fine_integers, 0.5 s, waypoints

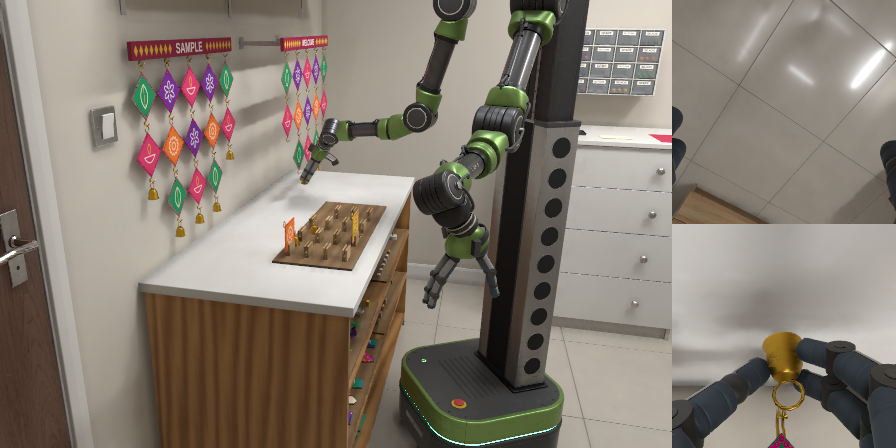R 478 -608 855, 44 -18 -88, 36 93 -1, 15, tips 0 -18 145, 12 17 147, -12 13 146. L 442 593 900, 0 0 -100, -100 0 0, 126, tips 0 75 145, 12 -74 147, -12 -74 147. Base. Camera 1007 1559 1423, -27 -91 -32, -96 29 1
47809,-60840,85505,4830,26020,-1414,1539,0,-1779,14482,1152,1668,14666,-1152,1270,14617,44197,59332,90029,22201,-22193,-7,12610,0,7518,14543,1152,-7408,14653,-1151,-7408,14653,0,0,0

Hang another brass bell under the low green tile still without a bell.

49487,-62055,85737,4775,26095,-1666,66,0,-1172,14301,1151,983,14447,-1151,898,14477,44213,59329,90034,22207,-22199,-16,12610,0,7519,14542,1152,-7410,14652,-1152,-7410,14652,2,6,1
